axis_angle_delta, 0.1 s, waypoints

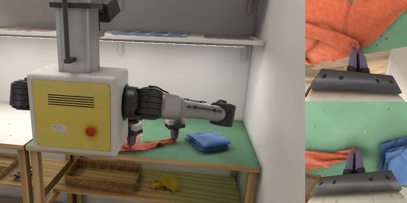R 514 -304 819, 0 0 -100, 47 -88 0, 3. L 362 -105 833, 0 0 -100, -41 -91 0, 4. Base. Camera -984 -388 1456, 95 13 -29, 14 -99 3

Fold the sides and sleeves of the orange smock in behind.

right position: 0.0 0.0 0.1; rotation: -0.07 0.34 -0.94 0.4; gripper: 0.0
left position: -1.9 1.5 0.0; rotation: 0.00 0.00 -1.00 8.5; gripper: 0.6
base: 0.0 0.0 0.0
